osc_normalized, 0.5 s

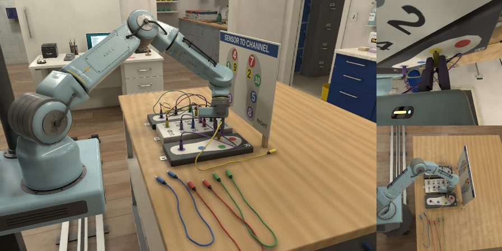R 594 77 51, -19 -50 -85, 94 -35 0, 11. Base. Camera 204 -741 480, 29 87 -41, 95 -32 0

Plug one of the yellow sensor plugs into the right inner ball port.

[-0.001, -0.003, -0.024, 0.000, 0.000, 0.000, 0.85, 0.000, 0.000, 0.000]
